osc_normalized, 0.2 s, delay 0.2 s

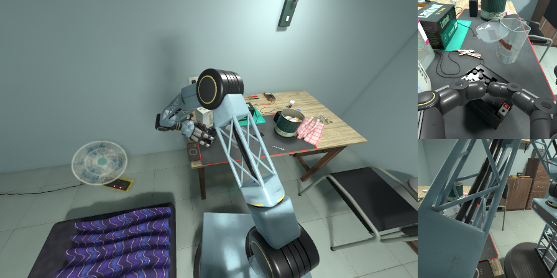R 666 240 858, 21 -89 -41, -97 -25 3, 1, tips 0 -14 158, 30 106 170, 0 10 160, -30 106 170. Base. Head 2 48. Camera 19 206 1498, 67 2 -74, 3 -100 0

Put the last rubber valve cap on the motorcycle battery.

[0.004, 0.007, -0.025, -0.110, -0.027, 0.019, 1.00, 0.000, 0.000, 0.000, 0.000, 0.000, 0.000, 0.000, 0.000, 0.000, 0.000, 0.000, 0.000, 0.000, 0.000, 0.000, 0.000, 0.000]
